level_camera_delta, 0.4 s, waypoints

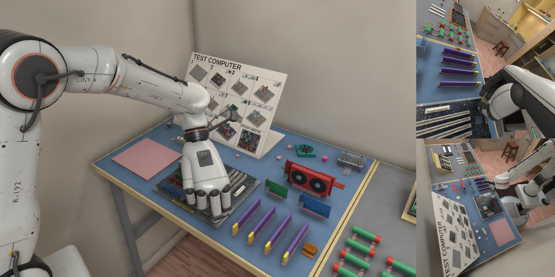R -4 617 581, 0 100 1, 26 1 -96, 17, tips 21 47 177, 34 85 178, 9 86 178, -14 58 86, -31 57 78. Base. Camera 667, -2 56 83, 100 4 0

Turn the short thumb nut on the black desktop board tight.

R499499499499402499500t499499500i500500500m500500500r500499507l501499504 B501500500
